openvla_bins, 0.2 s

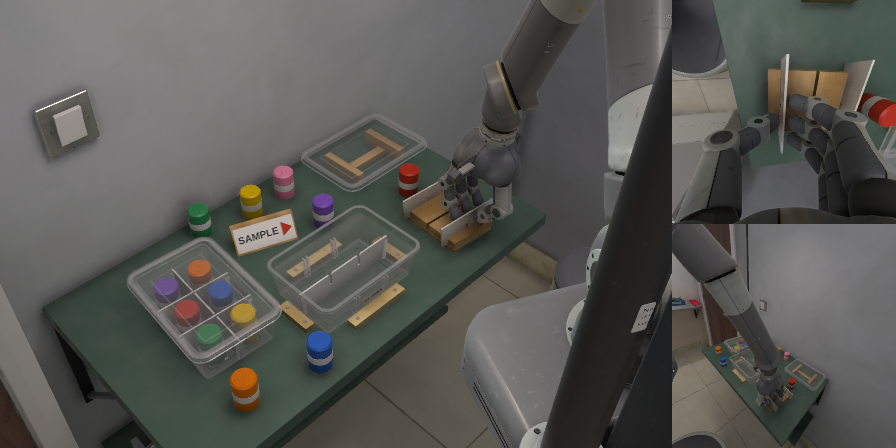R 253 -29 1326, -7 67 74, -62 -61 49, 11, tips 0 -18 175, 30 15 178, 0 16 178, -30 16 178. Base. Camera 930, -2 -74 -67

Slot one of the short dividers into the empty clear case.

128 130 129 128 129 129 8 128 130 128 128 125 128 128 125 128 128 125 128 128 128 128
